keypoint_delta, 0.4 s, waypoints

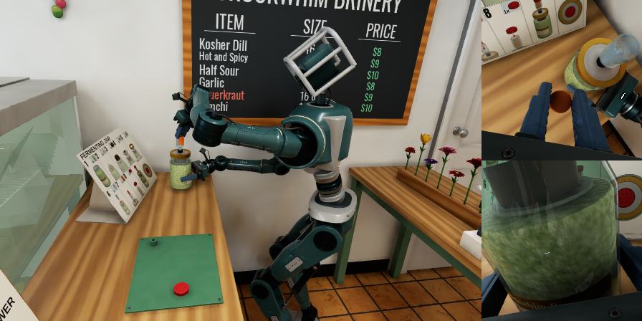R -255 591 1334, -88 14 -45, -45 0 89, 100. L -227 364 1226, -42 85 32, 59 0 80, 22. Base. Camera 1454, 2 36 93, 100 -5 0

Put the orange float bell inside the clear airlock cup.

R500502501495501509504501491 L489478583497500497501499505 B500500500
